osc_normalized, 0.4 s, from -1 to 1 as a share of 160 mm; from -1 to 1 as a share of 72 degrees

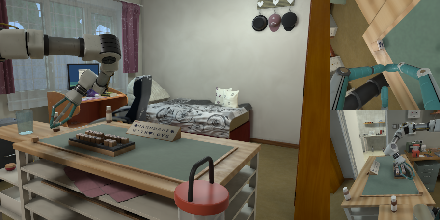R 399 -301 95, -12 63 -77, -42 -73 -53, 26, tips 0 -7 199, 6 3 200, -39 22 199. Base. Camera -1010 -601 398, 97 -18 -17, -19 -98 0

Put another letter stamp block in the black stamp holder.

[0.242, 0.408, -0.113, 0.068, 0.002, 0.164, 0.71, 0.000, 0.000, 0.000, 0.000, 0.000, 0.000, 0.000, 0.000, 0.000, 0.000, 0.000, 0.000]
